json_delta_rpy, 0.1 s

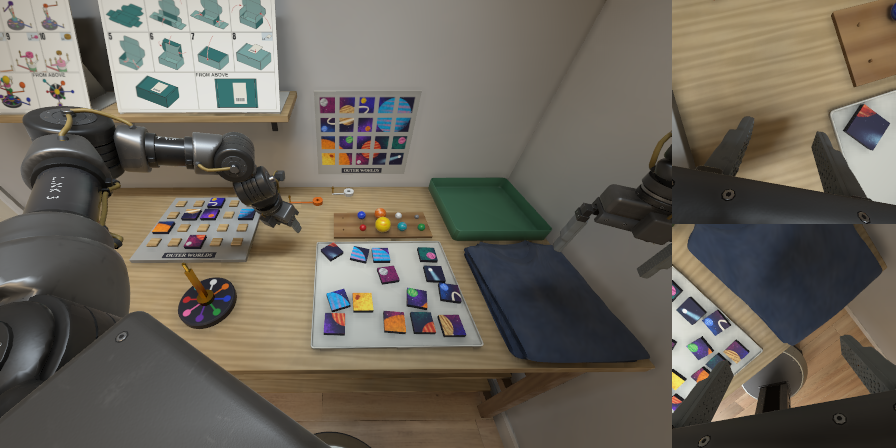R 589 -232 271, 0 0 -100, 0 -100 0, 110. L 534 427 95, 41 1 -91, 0 -100 -1, 60. Base. Head 29 43. Camera 123 40 607, 64 35 -68, 48 -88 0

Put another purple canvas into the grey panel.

{"left": {"position": {"x": -0.2, "y": -24.2, "z": 0.4}, "rotation": {"roll": -0.1, "pitch": 0.3, "yaw": -3.1}}}
